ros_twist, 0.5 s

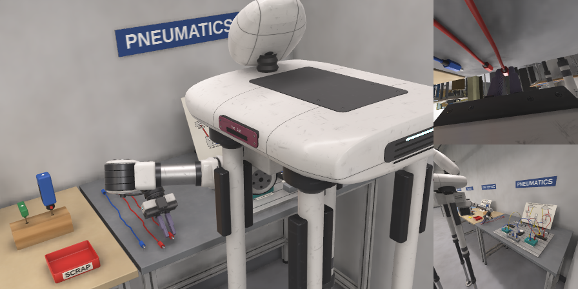R 499 166 35, -70 3 -71, -4 -100 0, 14. Base. Camera -717 676 892, 79 -47 -39, -53 -85 -6

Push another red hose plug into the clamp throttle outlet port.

twist: {linear: {x: 0.025, y: -0.051, z: 0.074}, angular: {x: -0.02, y: -0.21, z: -0.05}}
gripper: {position: 0.000}
cmd_vel: {linear: {x: 0.000, y: 0.000}, angular: {z: 0.000}}
